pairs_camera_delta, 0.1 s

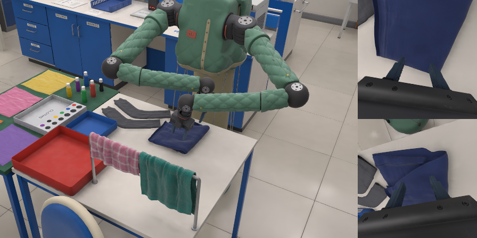R 89 -9 2098, -25 78 58, 84 47 -27, 58. L 0 76 1963, -19 72 66, 85 46 -26, 58. Base. Camera 1242, 4 -83 -56

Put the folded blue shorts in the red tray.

R: position x=+29 y=+10 z=-3 rotation rx=+2.2 ry=+0.3 rz=+0.6 | L: position x=+27 y=+12 z=-7 rotation rx=-0.5 ry=-1.4 rz=+1.2 | base forward=+0 left=+0 turn_left=+0.0
